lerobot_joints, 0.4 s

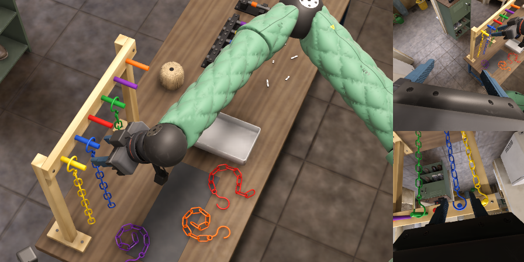R joints 104 39 -89 113 -126 85 -100, 840 -95 413, 76 -7 -65, 9 100 0, 50. L joints 89 50 -44 102 -91 88 -13, 796 267 621, 56 -47 -68, -81 -51 -31, 110. Torso joints 630. Camera 417 520 1665, 17 -50 -85, -95 -32 0
{"right_j1.pos": 103.8, "right_j2.pos": 38.7, "right_j3.pos": -89.0, "right_j4.pos": 112.7, "right_j5.pos": -125.8, "right_j6.pos": 85.4, "right_j7.pos": -100.1, "right_grip.pos": 46, "left_j1.pos": 88.5, "left_j2.pos": 49.7, "left_j3.pos": -43.6, "left_j4.pos": 102.3, "left_j5.pos": -91.3, "left_j6.pos": 88.1, "left_j7.pos": -13.4, "left_grip.pos": 100, "t1.pos": 629.7}

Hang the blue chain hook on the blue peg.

{"right_j1.pos": 106.0, "right_j2.pos": 40.0, "right_j3.pos": -88.3, "right_j4.pos": 121.1, "right_j5.pos": -123.3, "right_j6.pos": 90.4, "right_j7.pos": -95.0, "right_grip.pos": 46, "left_j1.pos": 88.6, "left_j2.pos": 49.7, "left_j3.pos": -43.6, "left_j4.pos": 102.2, "left_j5.pos": -91.3, "left_j6.pos": 88.2, "left_j7.pos": -13.4, "left_grip.pos": 100, "t1.pos": 628.8}
